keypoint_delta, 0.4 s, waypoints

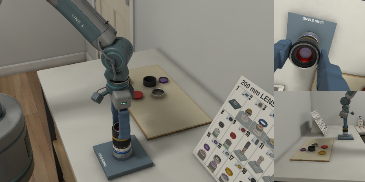R -61 634 819, -3 100 5, -32 -6 95, 56. Base. Camera 757, 0 53 85, 100 0 0

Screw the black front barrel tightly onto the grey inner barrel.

R519500497451500521576502477 B500500500
